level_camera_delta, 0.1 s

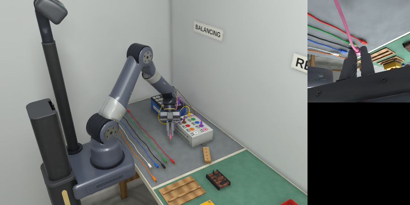R 51 871 1190, -1 79 -62, 100 0 -1, 10. Base. Camera 966, -2 49 87, 100 4 0

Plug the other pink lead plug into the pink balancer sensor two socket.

R500461502518504500490 B500500500
